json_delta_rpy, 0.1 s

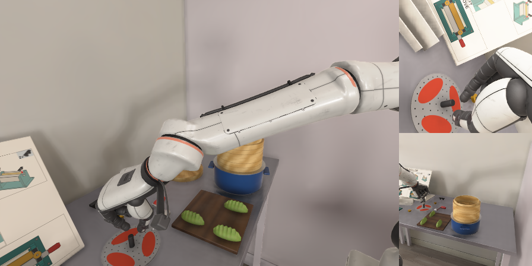R 614 390 66, 23 -23 -94, 78 62 4, 7, tips 21 46 177, 22 86 178, 9 62 106, -14 57 94, -30 55 85. Base. Camera 228 555 428, 65 -70 -29, -73 -68 0

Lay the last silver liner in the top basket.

{"arm": {"position": {"x": 0.5, "y": 3.9, "z": -8.7}, "grip": 0.06}}
